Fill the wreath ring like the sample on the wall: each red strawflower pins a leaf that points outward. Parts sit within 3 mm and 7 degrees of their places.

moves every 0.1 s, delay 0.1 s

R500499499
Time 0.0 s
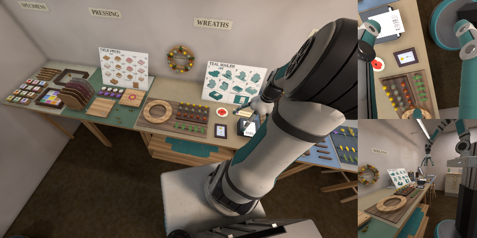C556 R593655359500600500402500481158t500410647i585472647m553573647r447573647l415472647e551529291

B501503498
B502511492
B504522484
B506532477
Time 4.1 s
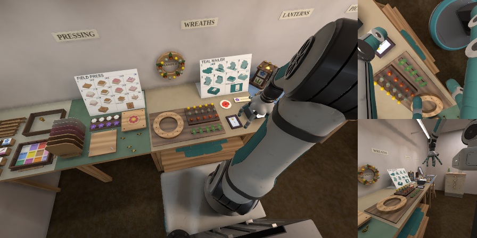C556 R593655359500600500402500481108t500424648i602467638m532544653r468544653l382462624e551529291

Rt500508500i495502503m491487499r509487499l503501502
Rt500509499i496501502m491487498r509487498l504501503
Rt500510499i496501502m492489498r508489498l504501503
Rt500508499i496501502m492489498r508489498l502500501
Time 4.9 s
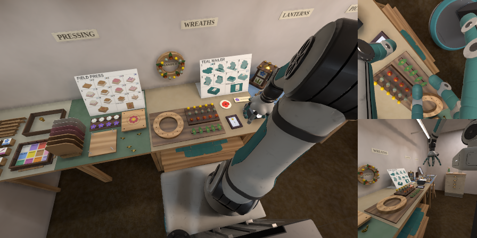C556 R593655359500600500402500481057t500439647i593470643m514520649r486520649l390464630e551529291

hold
Rm498497499r502497499
hold
R498498500500501500500
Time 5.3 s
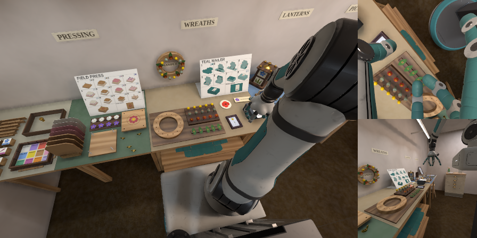C556 R593655359500600500402500481047t500439647i593470643m509513647r491513647l388464629e551529291

R495496501500502500500
R488501504500505500500
R478511508500511500500
R467521513500518500500
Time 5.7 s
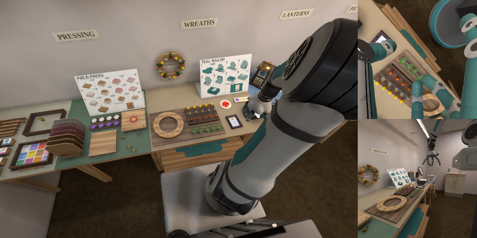C556 R587656361500600500400500490046t500439647i593470643m509513646r491513646l388464629e550529292

R458528517501524500500
R454531519501530500500
R453532518500534500500
R453532518500535501500
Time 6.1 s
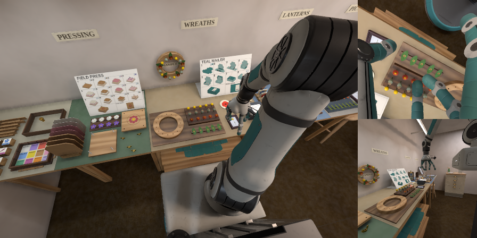C556 R568670369501600499406501534046t500439647i593470643m509513646r491513646l388464629e548532303

R453532519501536501500
R454532519501536500500
R455533518501535500500
R456535517501533501500
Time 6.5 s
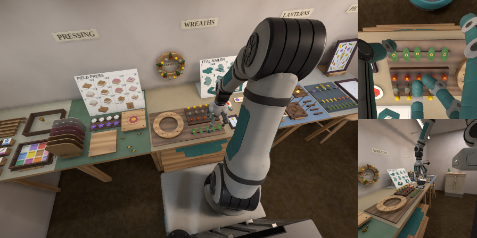C556 R547685377501600499437501578046t500439647i593470643m509513646r491513646l388464629e542539318

R457537517501530501500
R462538516501526501500
R469537513501520501500
R478532509501513501500
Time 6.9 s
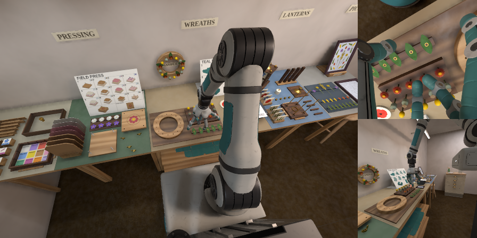C556 R530702384501600499472501596046t500439647i593470643m509513646r491513646l388464629e534551333

R487526505501508501500
R494519502500505500500
R498512500500502500500
R500506500
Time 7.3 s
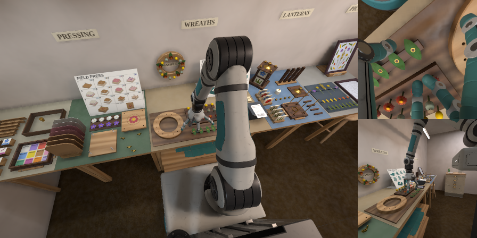C556 R526711385501600499481501598046t500439647i593470643m509513646r491513646l388464629e531558339

hold
hold
R501499499
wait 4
R502499499
hold
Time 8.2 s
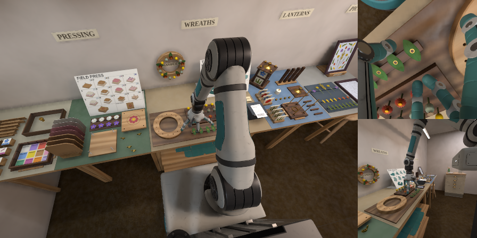C556 R526711386500600500480500598046t500439647i593470643m509513646r491513646l388464629e531558339

hold
hold
R500508498l500500499
R500518498
R500524498l500500499
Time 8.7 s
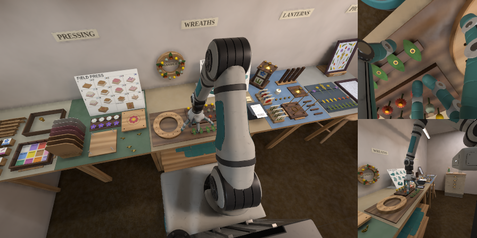C556 R526714385500600500480500598046t500439647i593470643m509513646r491513646l389464630e531561342

R500524498l499500500
R500521497l499500500
R500516498l499500500
R500511499l500500499
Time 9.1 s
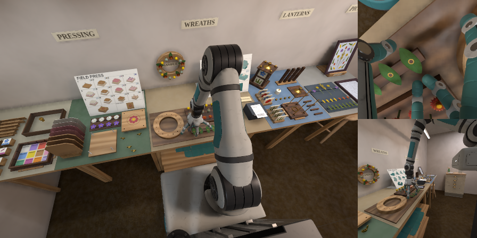C556 R525725385501600500480500598046t500439647i593470643m509513646r491513646l389464630e530568346

R501507499l500500499
R501503499
R501501499l500499500
R501500500500499500500l500499500
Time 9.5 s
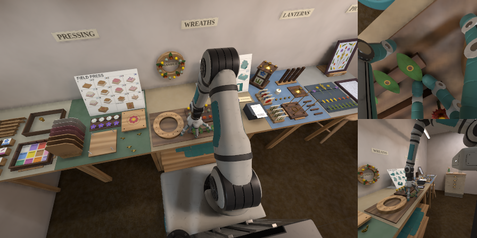C556 R525727385500600500480500598046t500439647i593470643m509513646r491513646l391465631e530570347

hold
Rl499500499
Rl499500499
Rt500503500
hold
Rl499500500
Rt500503500
Rl499500500
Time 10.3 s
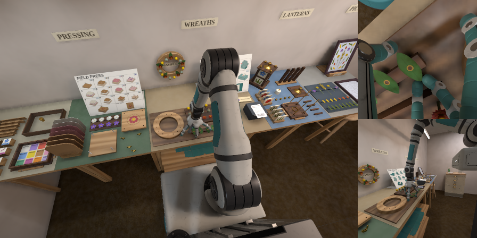C556 R525727385501600500479500598044t500442647i593470643m509513646r491513646l389464630e530570348

Rl499500499
Rt500502500
hold
hold
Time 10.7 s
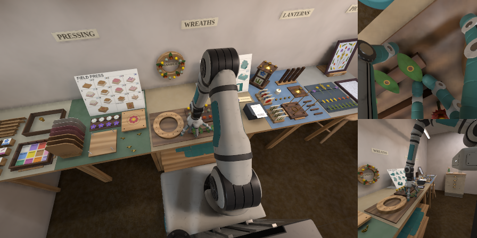C556 R525727385501600500479500598043t500444647i593470643m509513647r491513647l389464630e530570348

hold
R500497499
R500494499
R501493499
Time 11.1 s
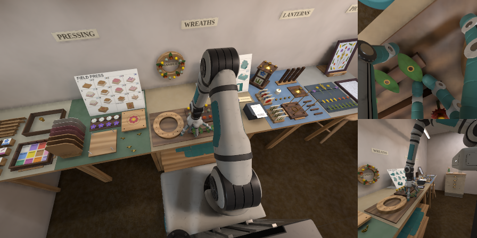C556 R525726385501600500479500598043t500444647i593470643m509513647r491513647l388464629e530569347

R501494499
R501496499
hold
hold
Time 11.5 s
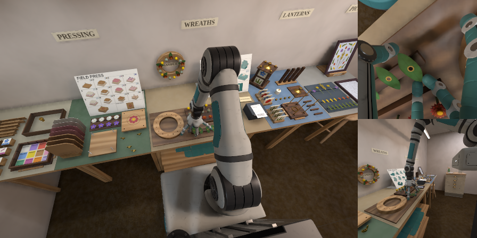C556 R525725385501600500479500598043t500444647i593470643m509513647r491513647l388464629e530568346

R501493500
R499485500
R494477503
R487473508
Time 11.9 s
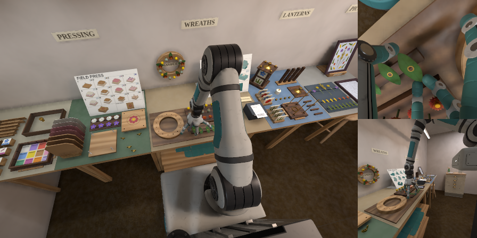C556 R523718386501600500479500598043t500444647i593470643m509513647r491513647l388464629e530564343

R473480519
R459490529
R451497534
R449499534
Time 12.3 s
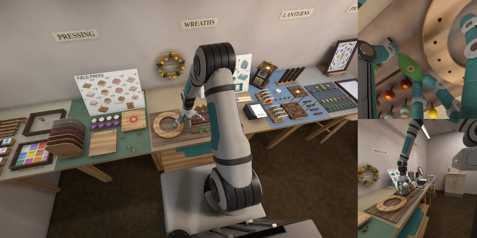C556 R507714397501600499479501598043t500444647i593470643m509513647r491513647l388464629e521566343

R449500534
R450501533
R455505530
R462508526
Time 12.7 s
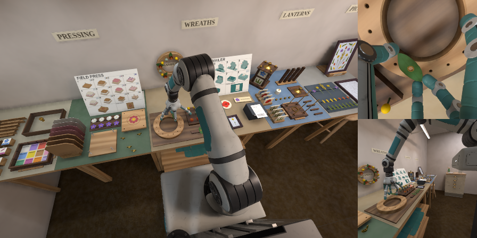C556 R485715412501600499479501598043t500444647i593470643m509513647r491513647l388464629e511578347

R472510520
R482511513
R491510506
R497507502
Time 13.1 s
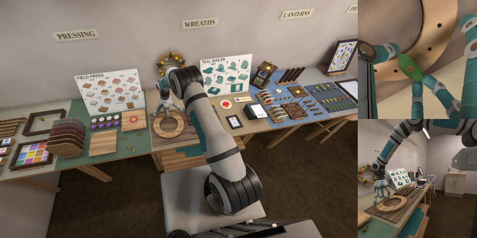C556 R476720418501600499479501598043t500444647i593470643m509513647r491513647l388464629e506589349

R500503500
hold
hold
R503502500
R503504501
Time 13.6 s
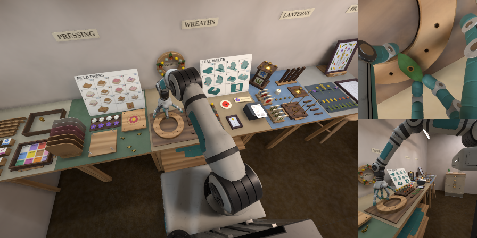C556 R476721419501600500479500598043t500444647i593470643m509513647r491513647l388464629e506590350

R502505500
R501503499
R501501499
hold
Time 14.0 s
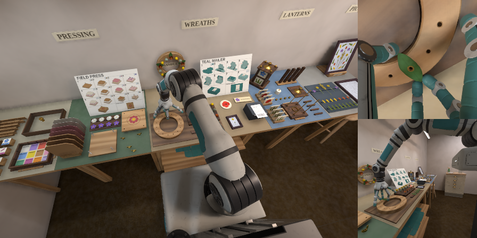C556 R476723419501600500479501598043t500444647i593470643m509513647r491513647l388464629e506592350

hold
Rt500497500i502499499
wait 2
Rt500498500i502500499
Rt500498500i502500499
Rt500498500
Rt500498500i502499499
hold
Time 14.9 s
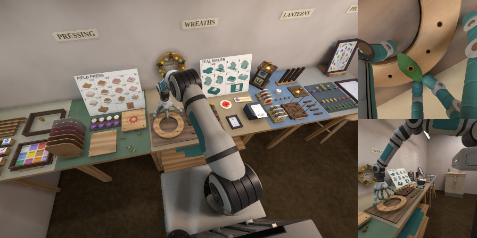C556 R476724419501600500479500598046t500439647i598468640m509513647r491513647l388464629e506592350

Ri502499499
hold
Ri502499499
hold
Ri509497493
R501497500
R501494501i508498493
R503486500i508498493
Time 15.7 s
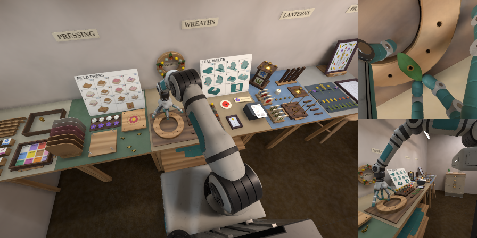C556 R476723419501600500479500598046t500439647i606465634m509513647r491513647l388464629e506591350

R507479496
R520478488
R535481481
R549488475
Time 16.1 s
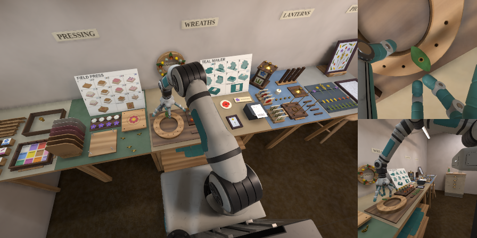C556 R487713414500600500479500598046t500439647i611464629m509513647r491513647l388464629e511579347

R557495470
R560498468500499500500
R559499468
R559499468
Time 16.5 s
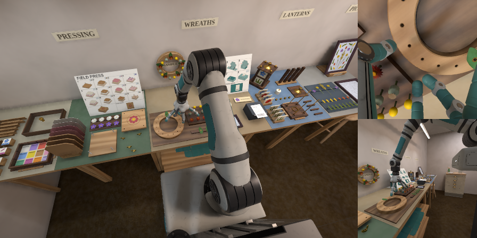C556 R510713402500600500478500598046t500439647i611464629m509513647r491513647l388464629e523567344

R559500468
R554502471499499500500
R545506476
R530513484
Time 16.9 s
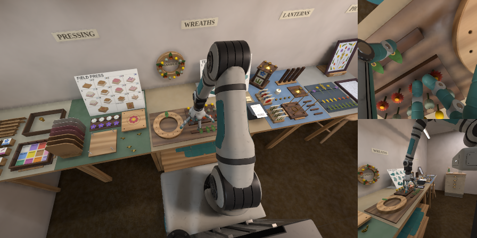C556 R533714389499600500477500597046t500439647i611464629m509513647r491513647l388464629e536561342

R516518491500500499500
R506516496
R502510498
hold
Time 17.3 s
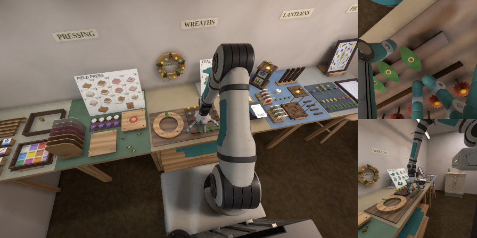C556 R537721387500600500477500597046t500439647i611464629m509513647r491513647l388464629e538566345

hold
hold
R500505500500501500500
R500511500500502500500
